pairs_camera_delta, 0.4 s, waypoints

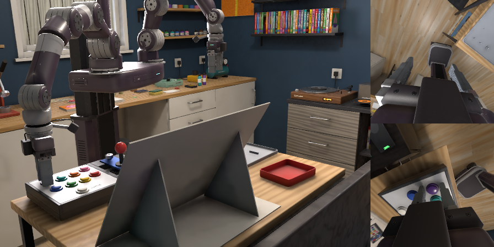R -380 149 983, 3 97 25, -55 -19 81, 39. L 136 -244 1614, 3 97 25, -39 25 -89, 94. Base. Camera 1263, -3 -97 -25

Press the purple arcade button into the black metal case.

R: position x=+0 y=+3 z=+1 grip=-39 | L: position x=+0 y=+0 z=+0 | base forward=+0 left=+0 turn_left=+0.0
